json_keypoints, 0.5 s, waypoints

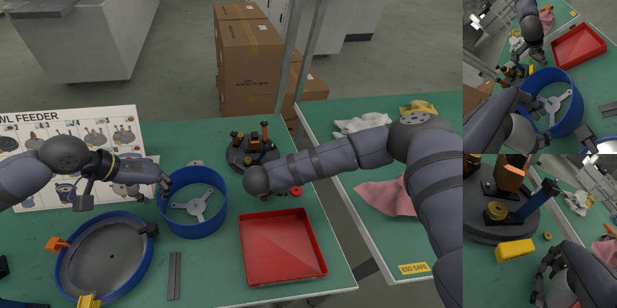R 487 -177 824, 0 -1 -100, 61 -79 0, 5, tips 17 32 107, 19 59 108, 6 44 64, -10 42 57, -22 42 52. L 436 157 955, 0 0 -100, -30 96 0, 26, tips 15 -26 124, 24 -67 125, 6 -67 125, -10 -40 66, -21 -39 60. Base. Head -6 48. Camera 129 -9 1438, 67 -7 -74, -11 -99 0
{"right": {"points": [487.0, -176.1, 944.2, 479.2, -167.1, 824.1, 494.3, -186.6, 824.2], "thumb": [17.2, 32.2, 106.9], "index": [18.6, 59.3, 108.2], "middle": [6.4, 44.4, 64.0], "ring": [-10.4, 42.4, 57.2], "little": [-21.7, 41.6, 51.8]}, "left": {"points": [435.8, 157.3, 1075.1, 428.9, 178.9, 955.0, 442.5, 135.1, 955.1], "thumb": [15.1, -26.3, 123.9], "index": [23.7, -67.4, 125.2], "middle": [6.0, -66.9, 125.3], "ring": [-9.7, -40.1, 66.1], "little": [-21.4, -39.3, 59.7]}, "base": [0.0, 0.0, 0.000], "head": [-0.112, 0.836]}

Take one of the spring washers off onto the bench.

{"right": {"points": [487.0, -176.4, 938.4, 477.9, -165.2, 818.4, 496.3, -188.8, 818.5], "thumb": [17.3, 28.3, 106.6], "index": [18.3, 63.8, 108.0], "middle": [6.4, 44.5, 64.1], "ring": [-10.5, 42.6, 57.1], "little": [-21.4, 41.6, 51.7]}, "left": {"points": [435.5, 157.8, 1074.8, 428.3, 179.3, 954.7, 441.9, 135.7, 954.8], "thumb": [14.3, -26.0, 124.3], "index": [23.7, -67.5, 125.2], "middle": [5.4, -66.8, 125.4], "ring": [-9.8, -40.2, 65.7], "little": [-20.9, -39.3, 59.1]}, "base": [0.1, 0.0, 0.000], "head": [-0.126, 0.852]}
